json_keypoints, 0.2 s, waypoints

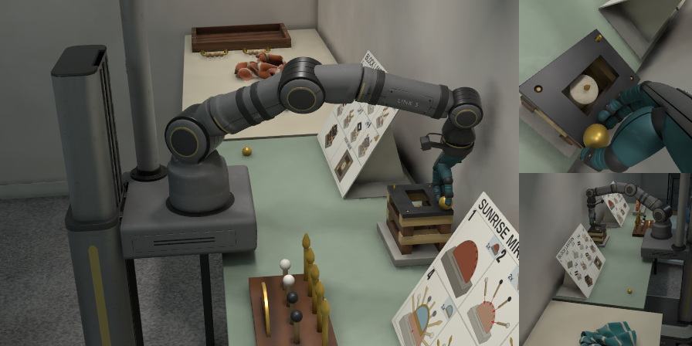R 570 -103 139, 0 -34 -94, 2 94 -34, 35, tips 13 15 104, 18 63 105, 3 63 105. Base. Camera 100 -1430 836, 6 91 -42, 100 -8 -3
{"arm": {"points": [570.0, -61.6, 251.8, 569.0, -128.7, 148.6, 570.0, -77.2, 129.7], "thumb": [12.7, 15.4, 104.1], "index": [17.8, 62.7, 104.6], "middle": [3.1, 62.9, 104.8]}, "base": [0.0, 0.0, 0.000]}

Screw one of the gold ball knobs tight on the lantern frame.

{"arm": {"points": [569.3, -61.3, 251.9, 568.1, -127.2, 148.3, 569.2, -78.7, 130.4], "thumb": [12.7, 17.4, 104.1], "index": [17.7, 59.2, 105.4], "middle": [3.1, 60.9, 104.8]}, "base": [-0.1, 0.0, 0.000]}
